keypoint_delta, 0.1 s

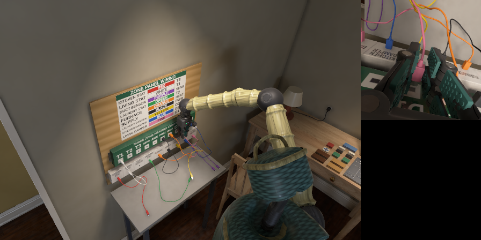R 67 1063 1178, -4 100 5, -76 1 -65, 15. Camera 1332, 3 63 78, 100 -5 0

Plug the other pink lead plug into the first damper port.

R499500502489501489511501508
